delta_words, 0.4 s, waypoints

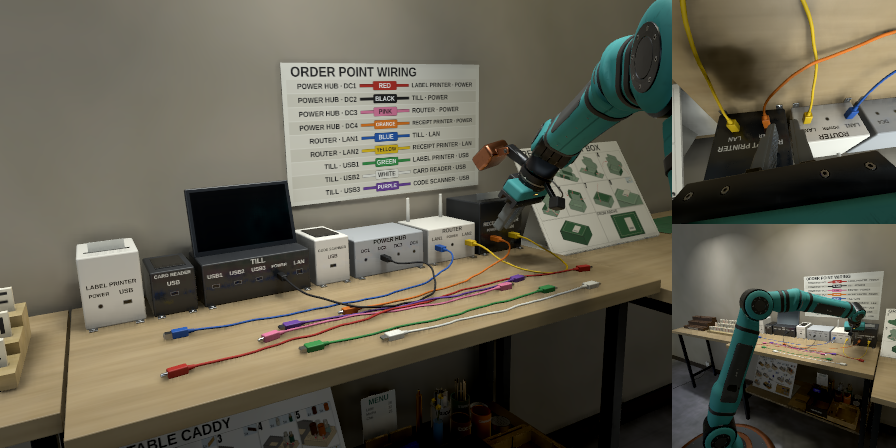R 377 241 1163, -34 82 46, -80 1 -60, 18. Camera 330, -1 19 98, 100 5 0

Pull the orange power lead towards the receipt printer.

R left 52 up 2 near 66 ccw 32
